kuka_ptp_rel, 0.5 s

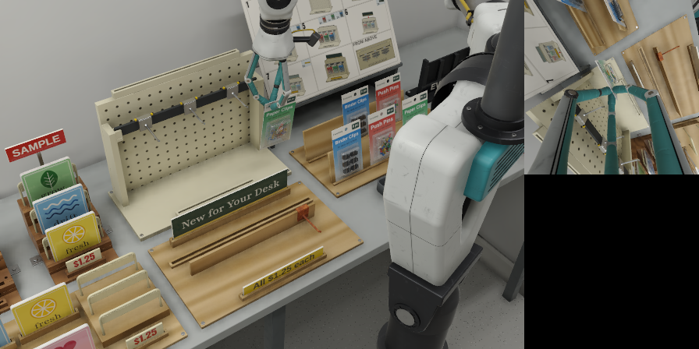R joints 87 54 -87 100 -99 91 122, 525 -243 229, 10 -8 -99, -25 96 -10, 0, tips 0 -4 199, 7 4 200, -5 3 199. Torso joints 502. Base. Camera -210 652 1048, 48 -57 -66, -76 -65 0

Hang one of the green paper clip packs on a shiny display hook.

PTP_REL {A1 1.01, A2 -15.35, A3 -1.85, A4 -10.44, A5 0.14, A6 -0.42, A7 5.06}
SET_torso({t1 -4.8})
